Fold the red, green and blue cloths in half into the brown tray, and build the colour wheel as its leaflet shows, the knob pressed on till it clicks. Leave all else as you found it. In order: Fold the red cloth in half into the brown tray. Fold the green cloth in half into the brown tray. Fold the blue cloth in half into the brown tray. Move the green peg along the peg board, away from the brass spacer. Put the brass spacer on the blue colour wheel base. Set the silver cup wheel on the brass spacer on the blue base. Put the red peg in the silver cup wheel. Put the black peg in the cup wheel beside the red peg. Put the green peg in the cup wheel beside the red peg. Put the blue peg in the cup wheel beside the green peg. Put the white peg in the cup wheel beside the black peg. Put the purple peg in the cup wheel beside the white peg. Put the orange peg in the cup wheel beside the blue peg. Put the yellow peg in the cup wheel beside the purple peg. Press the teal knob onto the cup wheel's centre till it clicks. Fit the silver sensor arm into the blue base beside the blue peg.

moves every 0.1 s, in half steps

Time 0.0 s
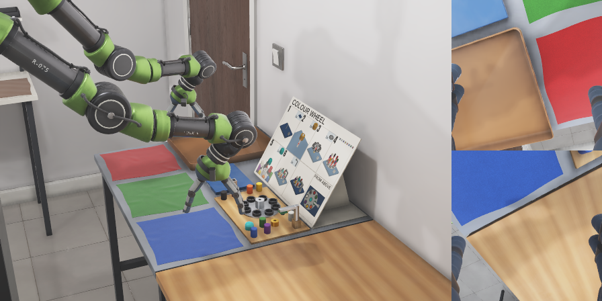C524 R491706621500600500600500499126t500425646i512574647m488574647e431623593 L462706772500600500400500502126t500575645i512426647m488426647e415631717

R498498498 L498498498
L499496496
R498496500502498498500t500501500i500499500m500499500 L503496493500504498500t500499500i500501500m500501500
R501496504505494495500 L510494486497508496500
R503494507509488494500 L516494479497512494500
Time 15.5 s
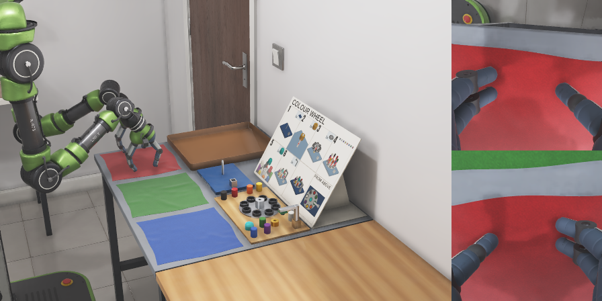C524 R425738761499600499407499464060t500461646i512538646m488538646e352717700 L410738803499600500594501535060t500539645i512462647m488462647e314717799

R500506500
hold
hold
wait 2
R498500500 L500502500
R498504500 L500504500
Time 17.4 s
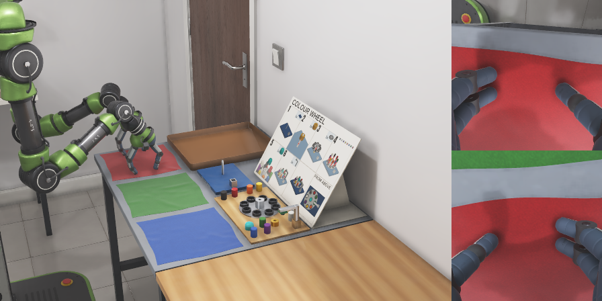C524 R426741761499600500407499464060t500461645i512538646m488538646e351717700 L410741803499600500594501535061t500539645i512461646m488461646e314717799

hold
Lt500501501i500501501
hold
Rt500499500m500502500 L498506500m500501501
R498506498498500502500i500502501
Rt500501500i500500501m500501500 L500506500t500499500i500501500
Rt500505500i500496500m500496500 L500506500498500502500t500494499i500505499m500504499
Rt500510499i500493499m500491499 Lt500488498i500509499m500509499
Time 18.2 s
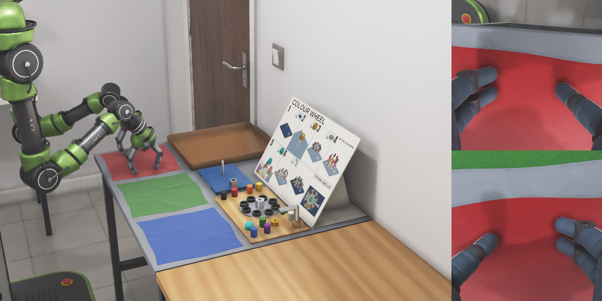C524 R426741761498600499407498464060t500461645i512537647m488539647e352717700 L410741803499600500594501535060t500539646i512461647m488461647e314717799

R498504498t500515497i500489498m500488498 Lt500485497i500512498m500512498
R498504498t500518497i500487498m500488498 Lt500483496i500511498m500512498
Rt500516497i500487498m500490498 Lt500488498i500508499
R500504500t500508499i500490499m500494499 Lt500495500m500508500
Rt500500501i500495500m500499501 L500504500t500502502i500500501m500503501
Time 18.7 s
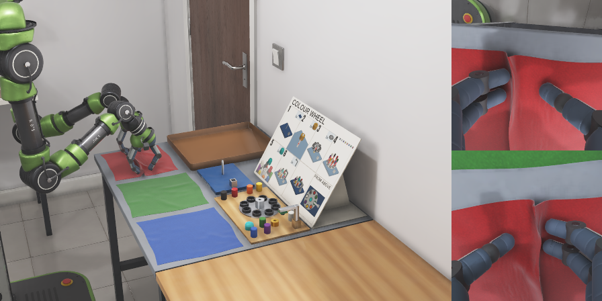C524 R425741761498600499407498464028t500480642i512527645m488523644e352717700 L410741803498600499594502535031t500521642i512475645m488472645e314717799

Rt500492503i500502501m500505502 Lt500508502i500496501m500499501
Rt500488503i500505501m500509502 Lt500511502i500493501m500496501
Rt500487502i500505501m500509501 Lt500511502i500493501
Rt500486502i500505501m500509501 Lt500511502i500493501m500495501
Rt500486502i500505501m500507501 Lt500511502i500494501
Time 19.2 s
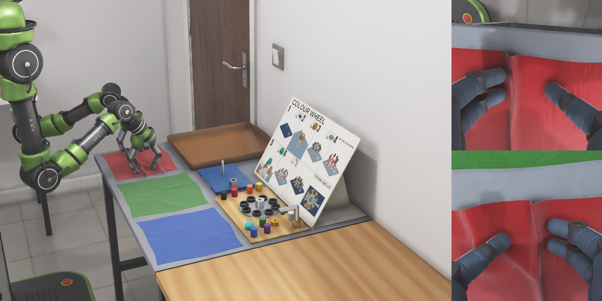C524 R426741761498600499407498464040t500473644i512530646m488530646e352717700 L410741803499600499594502535040t500528644i512470646m488470646e314717799

Rt500487502m500506501 Lt500511502i500495501m500495501
Rt500495502i500502501m500502501 Lt500505502i500498501m500498501
Rt500503501i500497500m500497500 Lt500502501m500500501
R500504500t500509499i500492499m500492499 Lt500496500i500503500m500503500
Rt500514497i500489498m500488498 Lt500492498i500507499m500507499
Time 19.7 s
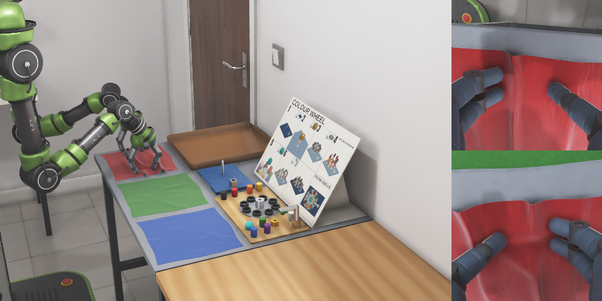C524 R426741761499600499407499464043t500470645i512530646m488531647e352717700 L410741803499600499593501535045t500530645i512468647m488468647e314717799

Rt500515496i500489497m500489497 L498506500t500489497i500510498m500510498
Rt500511497i500492498m500492498 Lt500483495i500514497m500515497
R498504498t500504500i500496500m500496500 Lt500488497
Rt500488504i500507503m500507503 Lt500495499i500505499m500511498
Ri500509503m500509503 Lt500500502i500501501m500506500
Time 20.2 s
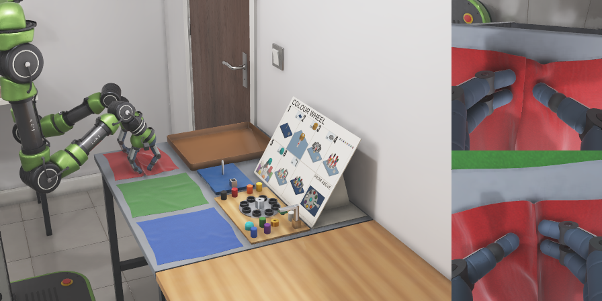C524 R426742761498600499407498464021t500483643i512520645m488521645e352717700 L410741803498600499594502535018t500515641i512481644m488479645e314717799

R498500500t500486503i500511502m500510502 L500498500500500500500
Rt500487503i500510502m500509502
Rt500488502i500508501m500507501 L500500500t500499501i500501501m500504500
Rt500489502m500505501 Lt500498500i500502500m500504500
Rt500489502 Li500503500
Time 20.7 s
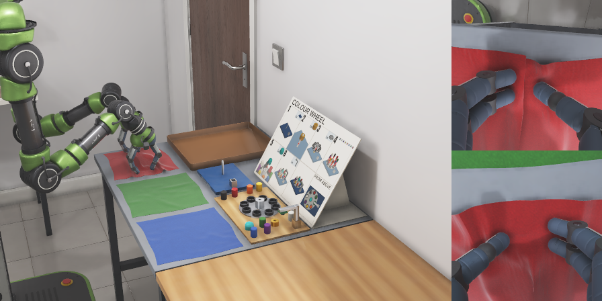C524 R425741761498600499407498464041t500473645i512530647m488530647e352717700 L410741803498600499594503535017t500515643i512481645m488481645e314717799

Lt500499500i500502500m500503500
Rm500501500 Lt500501501i500500501m500502500
Ri500497500 Lt500502501m500501500
Rt500491501m500499500 Lt500502501i500499501
Ri500496499m500497499
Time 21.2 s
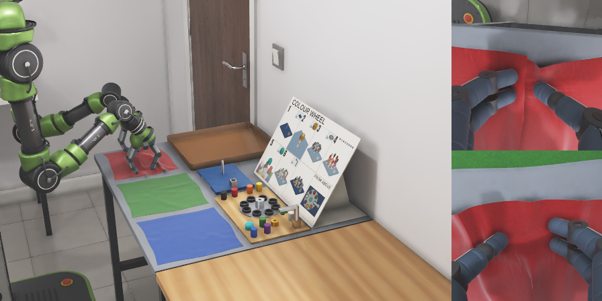C524 R425741761499600499407498464043t500471645i512531647m488532647e351717700 L410741803498600499594502535016t500515644i512482645m488482646e314717799

Lt500502501
Lm500500501
Ri500499500m500498500 Li500498501
Lt500502501
Rt500498500m500499500 Li500499501
Rt500507499i500495499m500495499 L498504500t500503501i500499501m500499500
Rt500501500i500499500m500499500 L498506500t500504501i500498501
Rt500508499i500494499m500494499 Lt500505501m500498500
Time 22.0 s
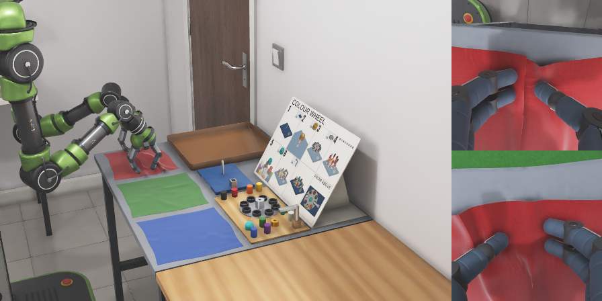C524 R426741761499600499407499464037t500472645i512526646m488526646e351717700 L410741803498600499594502535018t500516645i512482646m488481646e314717799

R498504498t500500501i500501500m500500501 Lt500506501
Rt500506499i500496499m500496499 Lt500506501i500497501m500498500
Rt500500501i500501500m500500501 L498504500t500507501
Rt500506499i500495500m500495499 Li500496501
Rt500501500i500501501m500500501 Lt500507501
R498506498t500507499i500496500m500495499 L498506498i500496501
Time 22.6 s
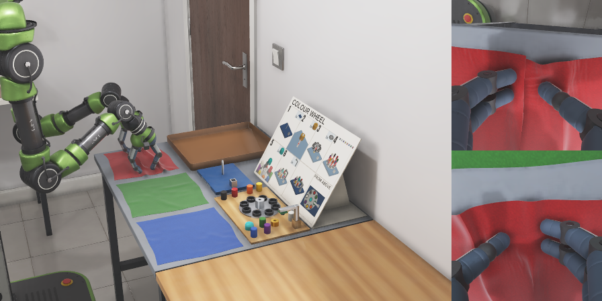C524 R426741761499600499407499464032t500474645i512523646m488522646e352717700 L410741803498600499594502535024t500521645i512481646m488479646e314717799

Rt500500501i500501500m500501500 Lt500506502i500496501
Rt500507499i500495499m500495499 L498504498i500495501
Rt500515495i500490497m500490497 Lt500502501i500499501m500501500
R495506497t500518494i500488496m500487496 L500506500t500497499i500504499m500503499
Rt500500501i500501501m500501501 Lt500493498i500507498m500506498
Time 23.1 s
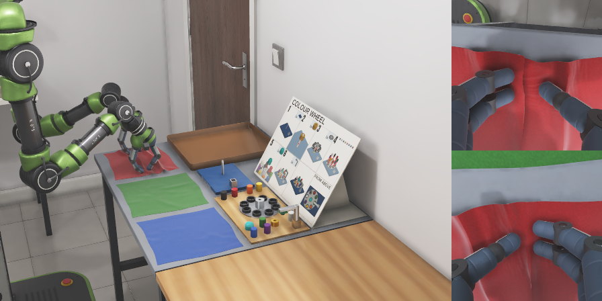C524 R426742761498600499407498464012t500485642i512515644m488514644e351717700 L410741803498600499593502535025t500521645i512479647m488480646e314717799

Rt500499501i500500501m500500501 Lt500494498
Rt500499501i500499501m500499501 Lm500504499
R500504500t500499501i500499501m500499501 Lt500498500m500502500
Rt500498502i500500501m500500501 Lt500501501i500503500m500500501
Rt500497502i500501501m500501501 Lt500502502i500502501m500499501
L500506500t500499500i500503500m500502500
Rt500496502i500503501m500503501 Lt500497499i500505499m500504499
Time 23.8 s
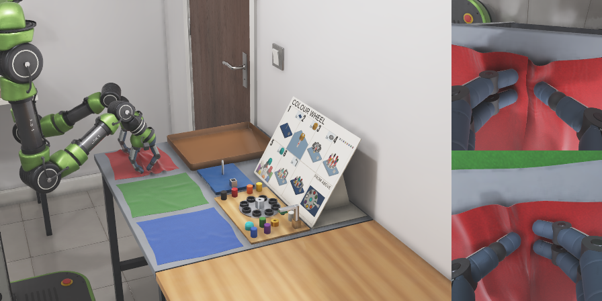C524 R425741761498600499407498464012t500485643i512514645m488513645e352717700 L410741803498600499594502535016t500516644i512483646m488483646e314717799

Rt500494502i500505501m500505501 Lt500498499i500505499m500503499
Rm500506501 Lt500499500i500504500m500502500
Rt500493502i500506501m500507501 L500506500t500501501i500503500m500501500
Rt500492503i500506502m500507502
Rt500495503i500503502m500503502 Lt500498500i500505500m500503500
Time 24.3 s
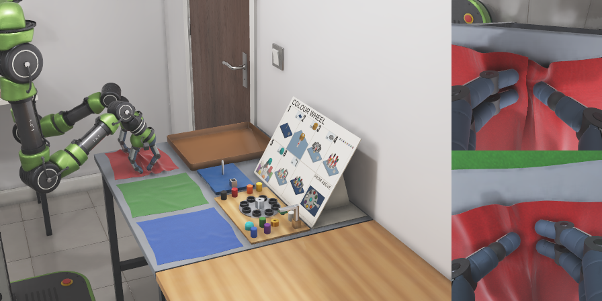C524 R426741761498600499407498464016t500484644i512517645m488517645e352717700 L410741803498600499593502535014t500515644i512483646m488484646e314717799

R498504500t500497502i500502501m500501501 L500504500t500494498i500508498m500506498
Rt500501500i500498500m500498500 Lt500493497i500509498m500507498
Rt500504499i500496499m500496499 L500506500t500494498
Rt500506498i500494498m500494498 Lt500493498i500507498m500508498
Rt500509496i500491497m500491497 Li500506498
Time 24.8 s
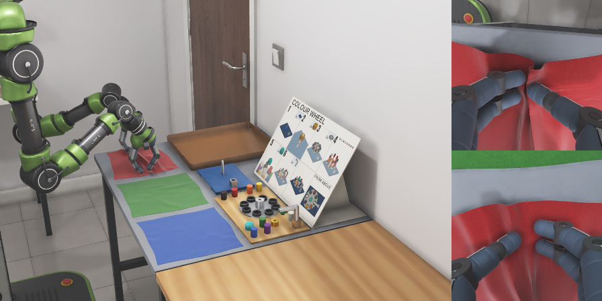C524 R426741761498600499407498464012t500486644i512515645m488515645e352717700 L410741803498600499594503535002t500508641i512490644m488488645e314717799

R498504498t500508497i500494498m500493498 L500506500i500505499
Rt500505499i500497500 Lt500499501i500503500m500504500
Rt500501501i500500501m500499501 Lt500502502i500502501m500501501
R500504500t500498502i500502502m500501502 L500504500t500503502i500500501m500500501
Rm500502502 Lm500499501
Rt500497502 Lt500503502i500500501
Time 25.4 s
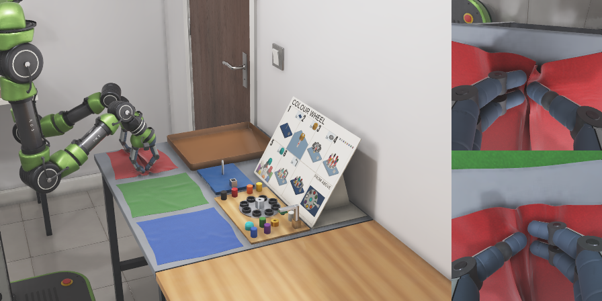C524 R425742761498600499407498464002t500491643i512510644m488510644e351717700 L410741803498600499593502535000t500509643i512491645m488491645e314717799

Ri500502501 Lt500503502i500499501m500498501
Rt500496502i500503501m500502501 L498506500t500504502
Lt500501501i500501501m500500501
Rt500503499i500497499m500497499 Lt500498499i500504499m500503499
Rt500509496i500492497m500492497 Lt500497499m500504499
Rt500512494i500490496m500490496 Lm500503499
Rt500515492i500487495m500487495 Lt500493497i500507498m500506498
Rt500516491i500486494m500486494 Lt500485492i500513494m500513494
